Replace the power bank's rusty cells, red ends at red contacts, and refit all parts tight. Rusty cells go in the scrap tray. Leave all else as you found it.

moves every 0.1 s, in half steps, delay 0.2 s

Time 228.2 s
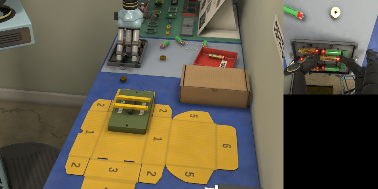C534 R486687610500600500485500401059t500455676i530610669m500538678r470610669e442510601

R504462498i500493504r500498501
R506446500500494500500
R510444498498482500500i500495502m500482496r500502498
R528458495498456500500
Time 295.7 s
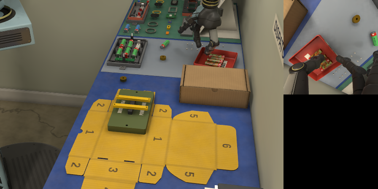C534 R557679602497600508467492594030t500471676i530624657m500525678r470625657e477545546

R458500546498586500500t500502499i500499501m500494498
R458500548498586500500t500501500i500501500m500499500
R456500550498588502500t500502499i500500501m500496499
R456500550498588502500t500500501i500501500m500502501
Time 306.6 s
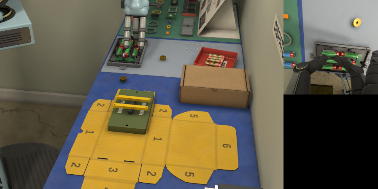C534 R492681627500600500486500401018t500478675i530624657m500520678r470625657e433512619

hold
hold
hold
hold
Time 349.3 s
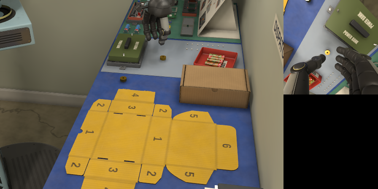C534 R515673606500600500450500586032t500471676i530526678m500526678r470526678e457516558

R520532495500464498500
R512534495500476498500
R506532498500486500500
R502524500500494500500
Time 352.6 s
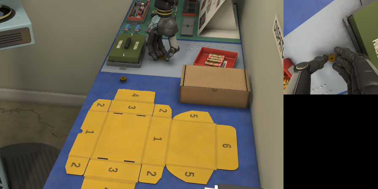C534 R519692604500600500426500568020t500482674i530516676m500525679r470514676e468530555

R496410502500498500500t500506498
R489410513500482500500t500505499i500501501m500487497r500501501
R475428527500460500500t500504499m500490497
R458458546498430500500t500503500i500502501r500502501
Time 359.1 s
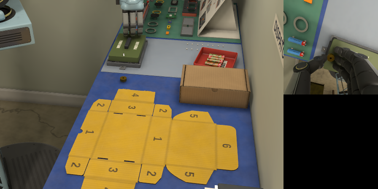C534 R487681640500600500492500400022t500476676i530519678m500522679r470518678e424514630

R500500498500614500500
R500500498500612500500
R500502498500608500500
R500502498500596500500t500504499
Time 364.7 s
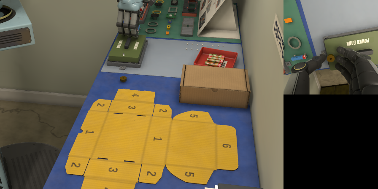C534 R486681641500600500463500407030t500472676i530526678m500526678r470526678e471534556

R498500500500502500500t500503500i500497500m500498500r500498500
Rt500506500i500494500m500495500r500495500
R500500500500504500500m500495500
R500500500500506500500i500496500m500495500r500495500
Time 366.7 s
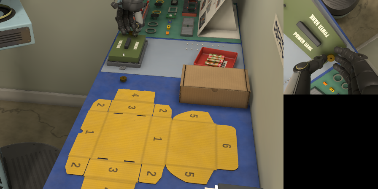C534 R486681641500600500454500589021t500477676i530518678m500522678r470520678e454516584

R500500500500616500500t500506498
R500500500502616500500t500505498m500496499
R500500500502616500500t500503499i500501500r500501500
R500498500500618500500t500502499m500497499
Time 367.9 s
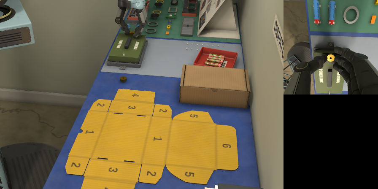C534 R486681640500600500593500463020t500477676i530518678m500521678r470519677e436511614

R502500500500618500500t500503499i500501500
R502500500500616500500m500498499e470510543
R502500498500616500500t500503499
R502500498500616500500m500497499
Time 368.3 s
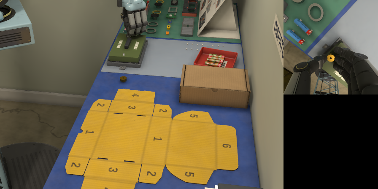C534 R486681641500600500537500407021t500477676i530518678m500521678r470519678e429512623

R500500498500616500500t500505499
R500502498498616500500t500506498i500499500m500496499r500499500
R500502498500616502500t500506498
R500502498500614502500
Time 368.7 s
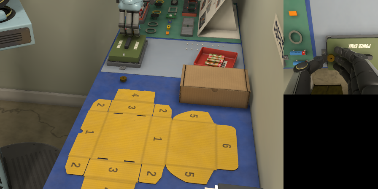C534 R487681640500600500458500409021t500477676i530518678m500521678r470519678e423515633

R500502498500610500500t500504499m500496499
R500502498498608500500
R498502498498592500500t500503499i500501500m500497499r500501500
R500502498500554500500t500502499
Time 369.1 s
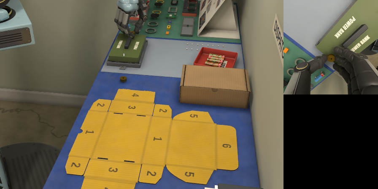C534 R487681640500600500406500465020t500478676i530518678m500522678r470519677e416520643

hold
R500500498
Rt500504499i500499500m500495499r500499500
Rt500505499
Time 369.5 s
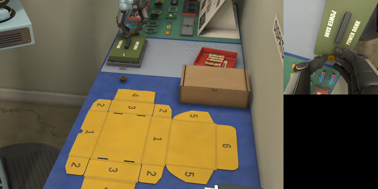C534 R487681640500600500401500488021t500478676i530518678m500522678r470520678e414521646

R500500498500498500500t500502500m500498500
R500498498500496500500t500499500i500501500m500501500r500501500
hold
R500496500500494500500t500499500i500502500m500501500r500502500
R500496500500464500500t500499500i500502500m500501500r500502500
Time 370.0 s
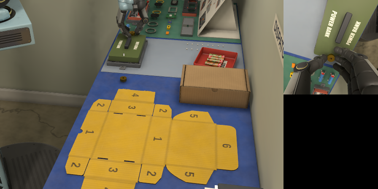C534 R487681640500600500401500486023t500477676i530518678m500523679r470519678e414521645

R500496500500424500500t500497500i500504500m500503500r500504500
R500498500500398500500t500496500i500505500m500504500r500505500
R500496500500392500500t500496500m500503500
R500498500500388500500i500504500
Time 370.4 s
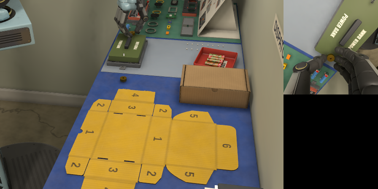C534 R487680640500600500416500446027t500474676i530522678m500525678r470523678e417518640

R500498500500386500500
R500500500500384500500
R500498502500384500500r500501500
R500498500500384500500
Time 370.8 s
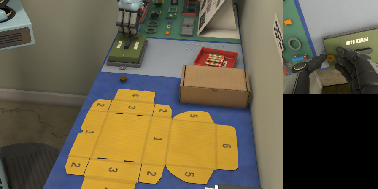C534 R487680640500600500479500402031t500472676i530525678m500527679r470525678e424514630

R500500500500384500500
R500500500500382500500e536488444
R498500500500382500500
R500500498500384500500
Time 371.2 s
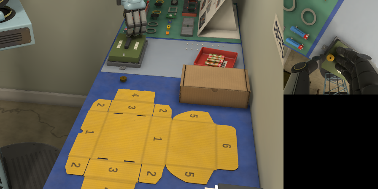C534 R487680640500600499557500418031t500472676i530526678m500527679r470526678e430512621

R500500500500384500500
R500500500500384500500
R500500500500384500500
R500500498500384500500
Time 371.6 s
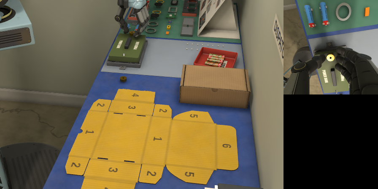C534 R487680640501600499599499485031t500472676i530526678m500527679r470526678e436511611

R500500500500384502500
R500500500500384502500
R500500500500384500500
R498500500500384500500
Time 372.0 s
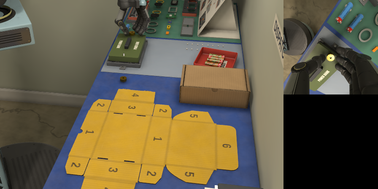C534 R487680640500600500579500561031t500472676i530526678m500527679r470526678e442511602

R498500500500384500500
R500500500500384500500
R500500498500384500500
R500500500498384500500
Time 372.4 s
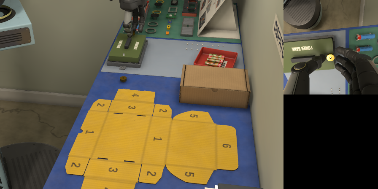C534 R486680641500600500510500600031t500472676i530526678m500527679r470526678e448513592

R500502500498386500500e538520446
R500502500500388500500
R500500500500390500500
R500500500500390500500
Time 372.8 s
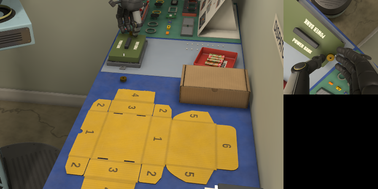C534 R486681641500600500436500577031t500472676i530526678m500527679r470526678e455516582

R500500502498392500500
R500502500500394502500
R500502500500396500500
R498502500500398500500
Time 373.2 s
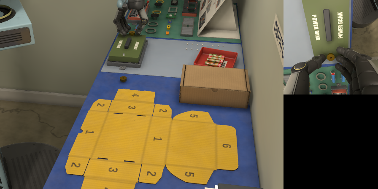C534 R486680641500600500401500512031t500472676i530526678m500527679r470526678e461521572

R498502500500398500500
R498502500498400500500e530536455
R502502498500400500500
R500502500500402500500
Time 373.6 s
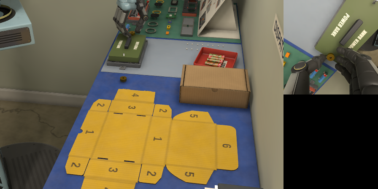C534 R486681641500600500417500444031t500472676i530526678m500527679r470526678e467528563

R498502500500410500500
R498502500500444500500
R500502500500478500500
R500500500
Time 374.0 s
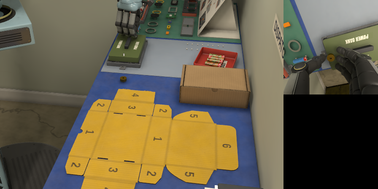C534 R486681641500600500462500408031t500472676i530526678m500527679r470526678e471534557

hold
hold
hold
R500500500500502500500t500503499i500499500m500497499r500499500
R500500500500504500500t500506499i500496500m500494499r500496500
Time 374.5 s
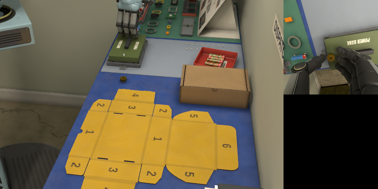C534 R486681641500600500463500407031t500472676i530526678m500527679r470526678e471534557

R500500500500504500500m500494500
R500498500500504500500i500496500m500495500r500496500
R500498500500504500500t500499500i500500501m500501500r500500501
R500500500500510500500t500509497i500497499m500496498r500497499
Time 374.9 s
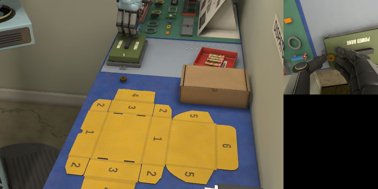C534 R486681641500600500461500408022t500476676i530522678m500522678r470522678e471533557

R500500498500540500500t500518493i500492497m500490496r500492497
R500500498500572500500t500523490i500489496m500487496r500489496
R500498498500592500500t500520491e479470533
R500500496500600500500t500518493i500495499m500486496r500495499
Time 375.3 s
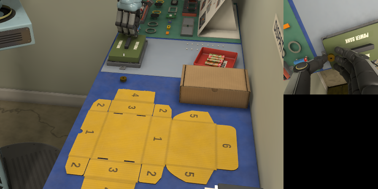C534 R486681641500600500439500421018t500480674i530516676m500522678r470516675e469531560

R498500496500602500500t500515494i500499500m500486496r500499500
R496500496500602500500t500512496i500501501m500487496r500501501
R496500496500604500500t500508498i500504502m500490498r500504502
R496500498500606500500t500506499i500504502m500492498r500505502
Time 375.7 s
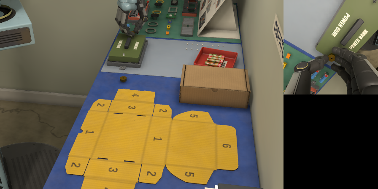C534 R487681641500600500403500478018t500481674i530512675m500523678r470512675e465524568

R496500498500606502500t500504499i500505502m500493498r500505502
R498502498500606502500t500503499i500504501m500494498r500504501e476478541
R498502498502608500500t500502499i500504501m500495498r500503501
R498502500500610500500t500500499i500503501m500496499r500503501
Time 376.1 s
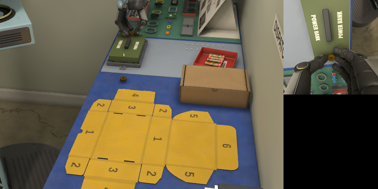C534 R487681641500600500412500548019t500480675i530517677m500522679r470517677e459519577

R498500500500612500500
R500500500500612500500t500503499m500494498r500501500
R498500500500616500500t500507498i500499499m500493498r500499499
R500500500500618500500t500510497i500497498m500492497r500496498
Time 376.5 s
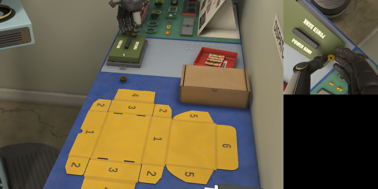C534 R486681640500600500471500596020t500478675i530519678m500522678r470520678e452515587

R500500502502620500500i500496499m500491497
R500500502502620500500
R500500502502620500500i500499500r500499500
R500500502500618500500t500507498r500500501
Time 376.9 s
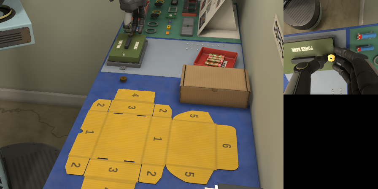C534 R486681640500600500551500586019t500480675i530516676m500522678r470516676e446512597

R502500502500618500500t500506498i500501500m500492497r500501501
R502500502500620500500m500492498
R502500500500620500500t500505499i500502501m500493498
R502502500500620500500r500502500e472502543
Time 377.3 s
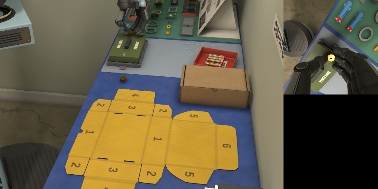C534 R486681640500600500598500521019t500479675i530516676m500522678r470517677e440511607

R502502500500618500500t500504499m500494498
R502502498500620500500t500504499i500501500m500495498
R502502498500620500500t500503499i500502500
R502502500500620500500r500501501
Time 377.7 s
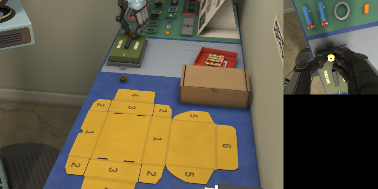C534 R486681640499600500581501442019t500479676i530517677m500521678r470518677e434511616

R502502498500618500500t500504499i500501500
R502502498498606500500t500506498i500499500m500495498r500499500
R502502498498564500500t500508497m500494498
R502502498498524498500
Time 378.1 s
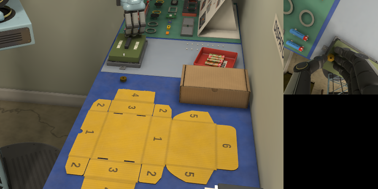C534 R486681640500600501515501401020t500478676i530519677m500521678r470519678e428513625

hold
Ri500499500
R502502496500500500500m500492498
R502502496500520502500
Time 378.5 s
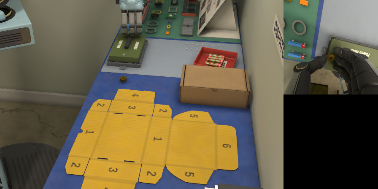C534 R486681641501600500504500400020t500478675i530518677m500522678r470518677e426513627

R502502496500548502500
R504502498500548500500
hold
R500504496
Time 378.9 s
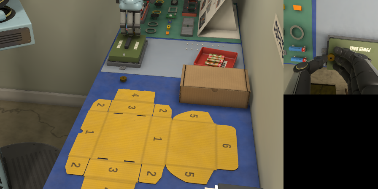C534 R487681641500600501480501402020t500479675i530517677m500522678r470518677e425514630

R500504496498500500500
hold
Rt500506499
Rt500504499m500495499
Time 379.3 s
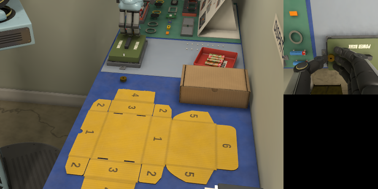C534 R487681640501600500477500403019t500479675i530517677m500522678r470518677e424514630

R498502498t500501500m500499500
Rt500500499m500501500r500501500
Rt500499500i500501500
Ri500502500m500501500r500502500
R500502498t500499500m500501500r500502500
Rt500496500i500505500m500504500r500504500
Rt500494500i500507501r500505501
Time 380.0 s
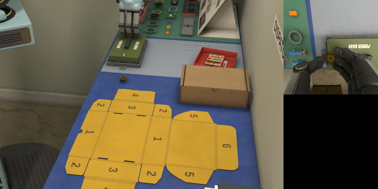C534 R487681640500600500478500403023t500477675i530518677m500523679r470520677e424514630

Rt500494500r500505501
Ri500504501r500504501
Rt500499500i500502500
Ri500502500r500502500
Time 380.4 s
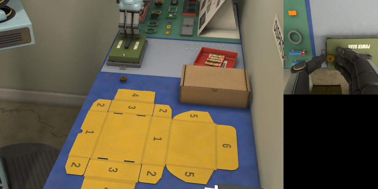C534 R487681640500600500478500402033t500471676i530525678m500527679r470525678e424514630

R500492498
R500474494500496500500
R497456482500486500500
R494452462500470500500
R495462438500452500500
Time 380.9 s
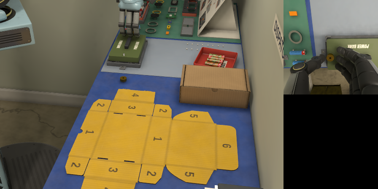C534 R487678639500600500480500402032t500471675i530527678m500527679r470526678e422511628

R494480416500436500500
R494494402500428500500
R492500400500426502500
R492500404498426502500
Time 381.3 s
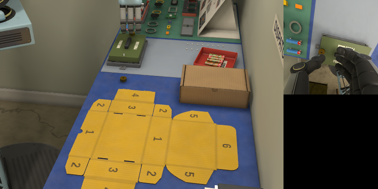C534 R485672626501600500515500401032t500471675i530527678m500527679r470526678e424504613

R492500406498428500500
R490500408500428500500
R492500408500430500500
R492500408500432500500
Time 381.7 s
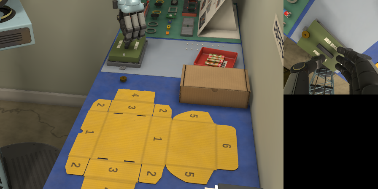C534 R483672607500600500562500421032t500471675i530527678m500527679r470526678e429500597

R492500412498434500500
R492500414498434500500
R494500416498434500500
R492502414500436500500
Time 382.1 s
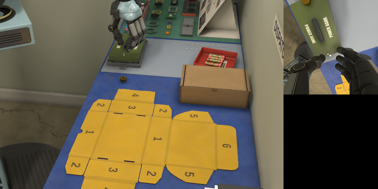C534 R482672589500600500591500458032t500471675i530527678m500527679r470526678e431498582

R490506414500436500500
R492514418498438500500
R495534432498448500500
R496550450498462502500
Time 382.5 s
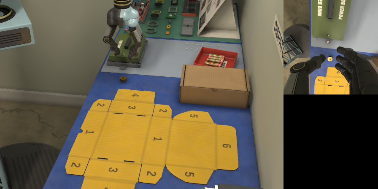C534 R480673573501600500600499502032t500471675i530527678m500527679r470526678e433498567

R497554472500478502500
R499542488
R500522498500498498500
hold
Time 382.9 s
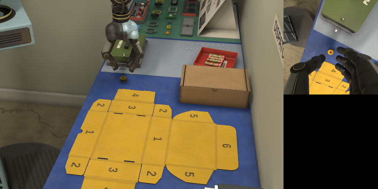C534 R479682564499600500597500526032t500471675i530527678m500527679r470526678e442504561

R498500500
hold
hold
hold
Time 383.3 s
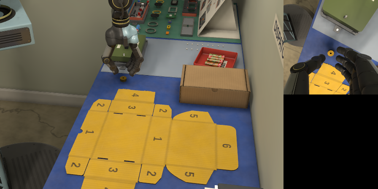C534 R479684564500600500596500526032t500471675i530527678m500527679r470526678e443504561

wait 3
R500514500
R500530500
R500540502
R500536502
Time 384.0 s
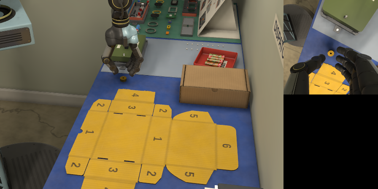C534 R479685564500600500597500526032t500471675i530527678m500527679r470526678e445506561

R498528500
R500518500
R500510500
R500502500
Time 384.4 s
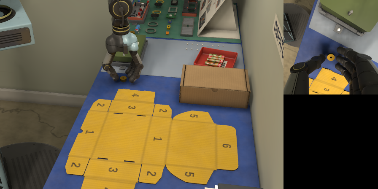C534 R479692564500600500597500526032t500471675i530527678m500527679r470526678e451510562

hold
hold
Rt500502501i500497500m500496500r500497500
Rt500504500i500495500m500494500r500495500
hold
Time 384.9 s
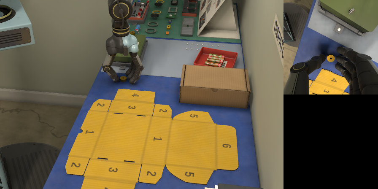C534 R479692564500600500597500526032t500471676i530526678m500527678r470526678e451511562

Rt500505500i500495500m500495500r500495500
Rt500505500
Rt500501500i500499500m500499500r500501500
R502502500500498500500t500505498i500498499m500496498r500499499
